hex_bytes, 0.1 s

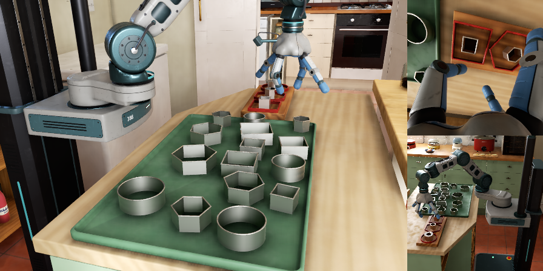R 247 295 1094, 0 100 1, 78 0 62, 55, tips 0 -37 157, 123 0 138, 0 37 157, -124 0 138. Base. Camera 383, -1 38 93, 100 3 0

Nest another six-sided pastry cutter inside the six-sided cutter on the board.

6F37178007FC7FB74CA8C800800800800800800800800800800800800800800800
